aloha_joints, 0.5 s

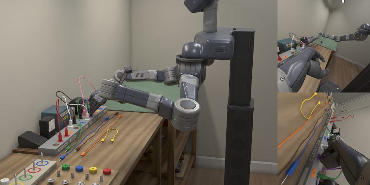R joints 40 61 -78 73 81 -45 -77, 639 -124 57, 58 -2 -81, 8 100 3, 0, tips 14 39 123, 15 59 127, 6 45 63, -10 43 55, -22 42 50. L joints 89 72 -80 97 143 -94 -20, 304 243 242, -56 -60 -56, -63 75 -17, 14, tips 15 -26 124, 15 -67 125, 7 -44 74, -10 -40 66, -21 -39 59. Torso joints 589. Base. Camera -113 1883 681, 23 -94 -24, -97 -24 0
[1.558, 1.255, -1.399, 1.686, 2.492, -1.642, -0.349, 0.15, 0.015, -0.026, 0.124, 0.015, -0.067, 0.125, 0.007, -0.044, 0.074, -0.010, -0.040, 0.066, -0.021, -0.039, 0.059, 0.707, 1.070, -1.365, 1.270, 1.414, -0.777, -1.347, 0.00, 0.014, 0.039, 0.123, 0.015, 0.059, 0.127, 0.006, 0.045, 0.063, -0.010, 0.043, 0.055, -0.022, 0.042, 0.050, 0.589, 0.000, 0.000, 0.000]

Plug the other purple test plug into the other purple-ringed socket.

[1.552, 1.257, -1.398, 1.681, 2.493, -1.641, -0.347, 0.14, 0.016, -0.027, 0.124, 0.015, -0.067, 0.125, 0.007, -0.044, 0.073, -0.010, -0.040, 0.066, -0.021, -0.039, 0.059, 0.709, 1.050, -1.367, 1.239, 1.421, -0.778, -1.387, 0.00, 0.022, 0.081, 0.097, 0.028, 0.008, 0.091, 0.006, 0.045, 0.063, -0.010, 0.043, 0.056, -0.022, 0.042, 0.050, 0.589, 0.000, 0.000, 0.000]
